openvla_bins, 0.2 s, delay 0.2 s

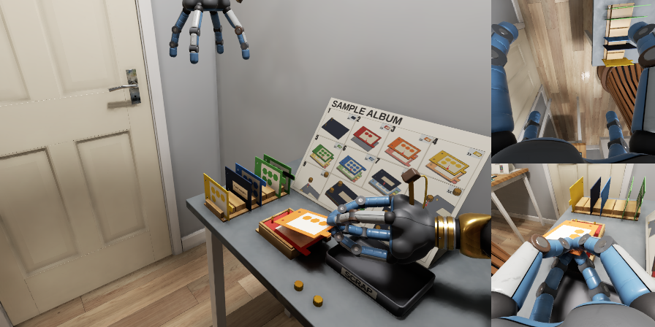R 193 128 647, -86 1 51, 46 47 75, 2, tips 0 -11 178, 10 -1 178, -1 11 178, -11 0 178. L -107 -320 874, 0 90 44, 97 10 -21, 195, tips 0 110 179, 110 0 179, 0 -110 179, -110 0 179. Base. Camera 496, 0 -89 -45

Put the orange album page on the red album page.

123 125 136 128 128 128 0 128 128 128 128 128 128 128 128 128 128 128 128 128 128 128 128 128 128 255 128 128 128 128 128 128 128 128 128 128 128 128 128 128 128
